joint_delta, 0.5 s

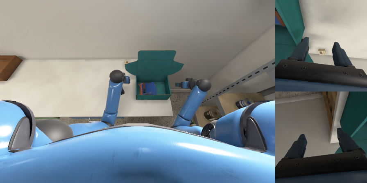R joints 29 1 126 18 -98 -27, 482 -358 120, 54 5 -84, -9 100 0, 80. L joints -18 6 127 -6 -106 9, 495 102 145, 46 -5 -89, 10 99 0, 62. Torso joints 666. Base. Head 0 63. Camera 93 0 752, 46 0 -89, 0 -100 0

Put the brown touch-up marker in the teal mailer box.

R500500499500500500500 L634523433576574384504 B500500500
